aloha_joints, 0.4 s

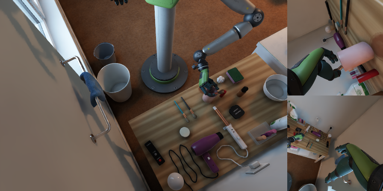R joints 119 23 -65 89 97 -94 35, 462 0 641, 0 0 -100, 78 62 0, 96, tips 15 -12 123, 21 106 124, 4 106 125, -13 107 122, -28 104 102. L joints 10 66 -48 112 -29 -75 29, 472 495 124, 24 92 -30, -97 25 0, 32, tips 15 -23 125, 23 -70 125, 6 -70 125, -10 -40 63, -22 -40 57. Camera 988 387 1112, -31 -24 -92, -41 90 -10
[0.175, 1.152, -0.842, 1.959, -0.506, -1.313, 0.511, 0.34, 0.015, -0.023, 0.125, 0.023, -0.070, 0.125, 0.006, -0.070, 0.125, -0.010, -0.040, 0.063, -0.022, -0.040, 0.057, 2.071, 0.393, -1.130, 1.552, 1.686, -1.644, 0.617, 1.00, 0.015, -0.012, 0.123, 0.021, 0.106, 0.124, 0.004, 0.106, 0.125, -0.013, 0.107, 0.122, -0.028, 0.104, 0.102]

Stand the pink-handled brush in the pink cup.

[0.176, 1.148, -0.843, 1.968, -0.507, -1.323, 0.504, 0.33, 0.015, -0.023, 0.125, 0.023, -0.070, 0.125, 0.006, -0.070, 0.125, -0.010, -0.040, 0.066, -0.021, -0.040, 0.059, 2.071, 0.393, -1.130, 1.552, 1.686, -1.644, 0.617, 1.00, 0.015, -0.012, 0.123, 0.021, 0.106, 0.124, 0.004, 0.106, 0.125, -0.013, 0.107, 0.122, -0.028, 0.104, 0.102]
